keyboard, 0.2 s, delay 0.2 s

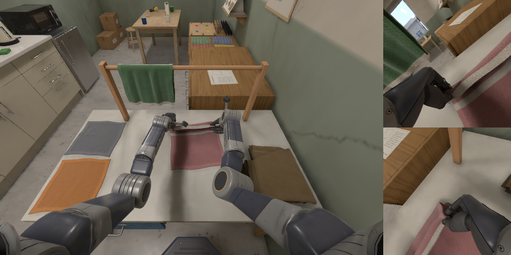R 124 644 600, -64 65 40, 77 54 34, 0, tips 15 43 124, 22 53 126, 3 49 126, -12 47 122, -28 49 109. L -110 671 611, 1 98 20, -6 20 -98, 0, tips 13 -37 124, 22 -50 126, 3 -51 125, -12 -47 121, -28 -49 109. Base. Head 0 48. Camera 1535, 0 75 67, 100 0 0

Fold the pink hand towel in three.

R> d1 f8 s9 k1 L> d1 f5 s5 k1
